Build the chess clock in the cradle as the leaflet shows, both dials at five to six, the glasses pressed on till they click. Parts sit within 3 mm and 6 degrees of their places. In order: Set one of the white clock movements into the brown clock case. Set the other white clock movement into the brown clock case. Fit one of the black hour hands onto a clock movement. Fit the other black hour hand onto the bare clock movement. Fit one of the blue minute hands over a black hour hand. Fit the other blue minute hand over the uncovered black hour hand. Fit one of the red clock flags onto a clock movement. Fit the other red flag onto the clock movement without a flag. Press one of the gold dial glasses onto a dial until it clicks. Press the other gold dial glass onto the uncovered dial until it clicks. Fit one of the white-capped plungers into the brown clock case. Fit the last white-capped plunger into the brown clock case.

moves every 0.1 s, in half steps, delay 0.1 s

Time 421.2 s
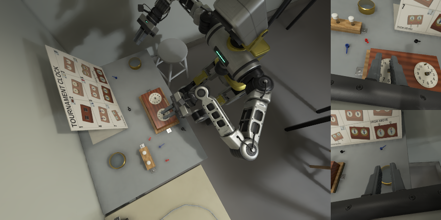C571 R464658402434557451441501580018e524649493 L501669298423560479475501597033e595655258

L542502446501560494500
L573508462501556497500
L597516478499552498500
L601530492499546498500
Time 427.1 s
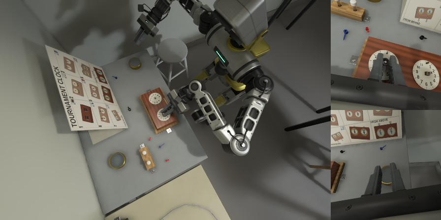C571 R464658402434557451441501580018e524649493 L501677306433565464452499588013e576655265

L503506501
L501506502
L500508500
L500512500
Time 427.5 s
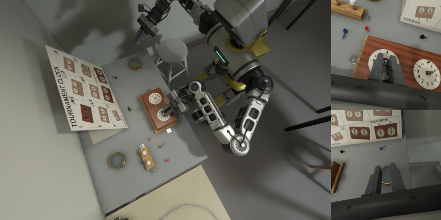C571 R464658402434557451441501580018e524649493 L501678306433565464452499588013e576655265

L499508498
hold
hold
L499502498499500498510
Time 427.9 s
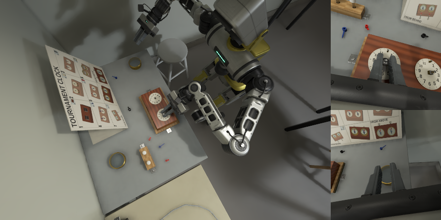C571 R464658402434557451441501580018e524649493 L501680306433565464452499588013e576656265

L500502500499500498509
R500500496 L498496501
R496504479502494499500 L498482501
R491510459502486499500e470502478 L500464500501502502500
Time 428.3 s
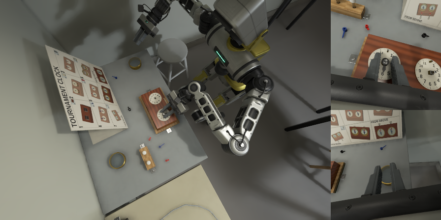C571 R464658400435557450439500579018e522649492 L501678306433565464452500588022e576655266

R486516428500474500500e453502466 L506442494499504503500e502486499
R483520404500464500516e437508452 L511428484499506503500e520466487
R481522389500456500500e430514435 L528430462499508503500
R481524382500450500500e431514430 L545436439498510504500
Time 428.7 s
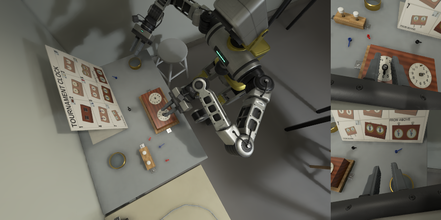C571 R460663380450558436421501562034e509651482 L504664302430564467456499590022e581648262

R483524377500446500500 L557460425498512504500
R484524378500446500500 L560478418499514506500
R483526381500444500500 L563490416499514506500
R483528381501444502500 L563498419496512505500e653502497
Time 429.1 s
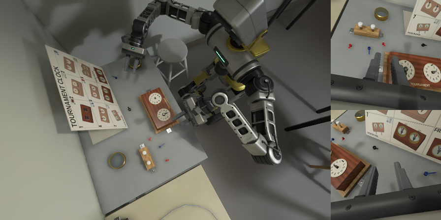C571 R457668354480558421403500525034e495655461 L517658285425561473466499594022e610650256

R484532386500446500500 L556500428498510504500
R484534390500450500500 L548500437499508503500
R487538402500456500500 L535500450499504503500
R491538414500464500500 L525500464498504501500
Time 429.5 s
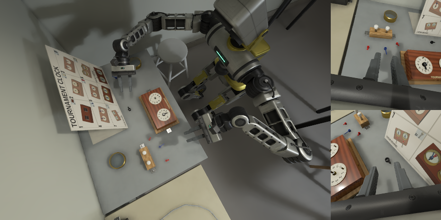C571 R453676330511559420401500487034e489659431 L528658271422558477471500596022e635649259

R495538439500474500500 L515500482
R500534462498482501500 L506500494500500500500
R499522484498490501500
L500500500
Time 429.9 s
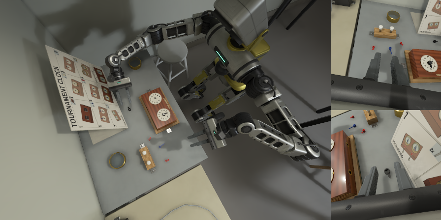C571 R453683321523559422404500472034e491660415 L530658269422558477472500596022e638648260

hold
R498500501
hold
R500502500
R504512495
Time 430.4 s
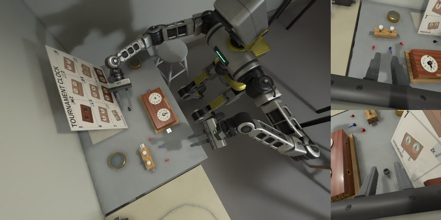C571 R453683321523559422404500472034e491660415 L530658269422558477472500596022e638648260

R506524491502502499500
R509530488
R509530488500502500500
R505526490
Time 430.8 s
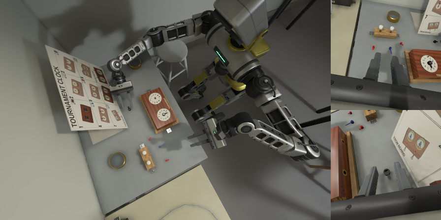C571 R455689318522559422404501473034e491663414 L530658269422558477472500596022e638648260

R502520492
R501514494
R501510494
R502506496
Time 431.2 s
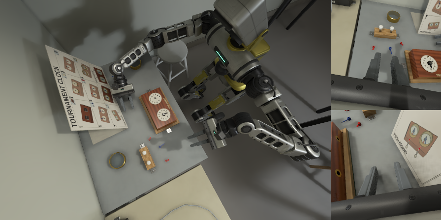C571 R455692317522559422404501474034e492664413 L530658269422558477472500596022e638648260

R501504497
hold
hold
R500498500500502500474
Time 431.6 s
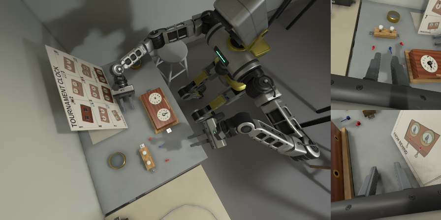C571 R455693317522559422404501474034e492664412 L530658269422558477472500596022e638648260

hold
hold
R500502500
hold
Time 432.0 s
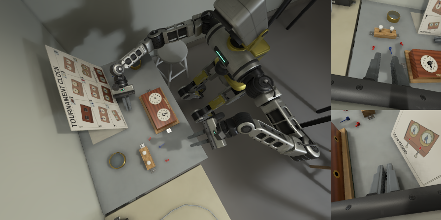C571 R455693317521559422403501474006e492664413 L530658269422558477472500596022e638648260

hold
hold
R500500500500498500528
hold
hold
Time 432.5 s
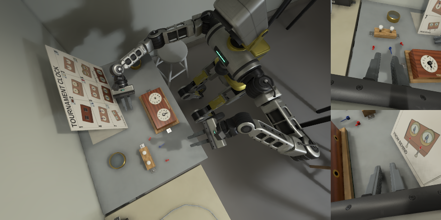C571 R455693317522559422404501474032e492664413 L530658269422558477472500596022e638648260

hold
R499494503
R500486507
R497476511
R496466517
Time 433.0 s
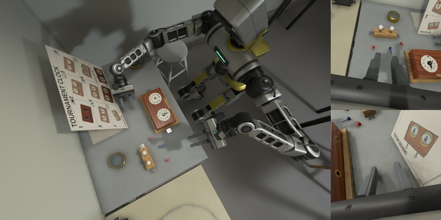C571 R455691318522559422404500474034e491663414 L530658269422558477472500596022e638648260

R495464519
R494466518
R497476511
R499490506
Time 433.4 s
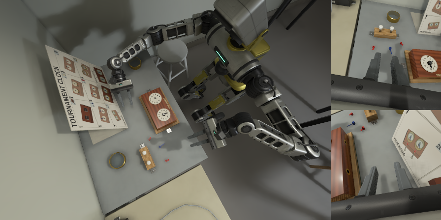C571 R454683321521559422404500474034e490660417 L530658269422558477472500596022e638648260

hold
hold
hold
R499486510
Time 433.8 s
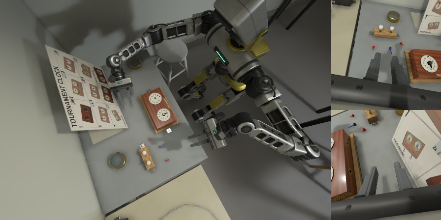C571 R454683322522559422404501474034e490660417 L530658269422558477472500596022e638648260

R497474525
R493474554499500503500
R491484576498498501500
R491498585500496500500
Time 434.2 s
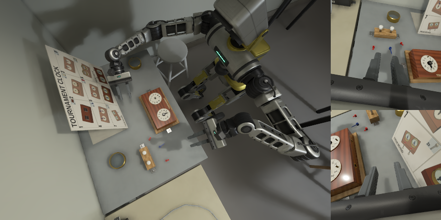C571 R453678332521559422404500473034e489659427 L530658269422558477472500596022e638648260

R493508580
R498522553500498500500
R500528526
R500520507
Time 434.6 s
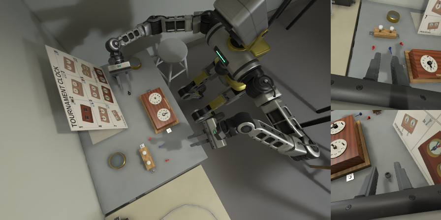C571 R452681344522559422404499472034e490662436 L530658269422558477472500596022e638648260

hold
hold
hold
R504514495500504500500
R507526493500508500500
